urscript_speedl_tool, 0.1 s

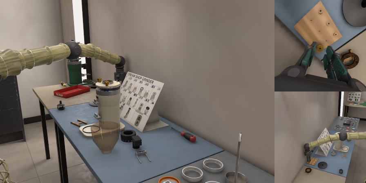R -140 519 1907, 0 100 0, -90 0 44, 32. Base. Camera 594, 0 27 96, 100 1 0

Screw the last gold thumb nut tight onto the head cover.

speedl(in_tool([-0.001, -0.002, 0.024, 0.00, 0.00, 0.00]), a=5)
rq_move(182)
set_base([0.000, 0.000, 0.00])
